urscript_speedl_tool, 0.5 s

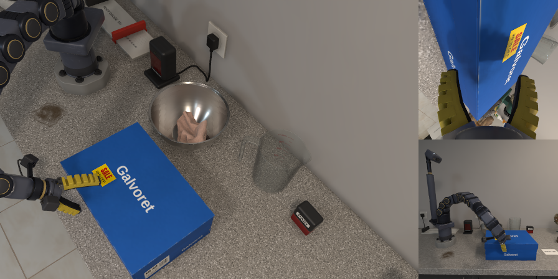R -218 696 337, 71 66 23, 54 -73 42, 65. Camera 1733, 6 81 58, 100 -8 0

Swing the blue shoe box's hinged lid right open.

speedl(in_tool([0.014, -0.002, 0.056, 0.00, 0.00, 0.00]), a=5)
rq_move(71)
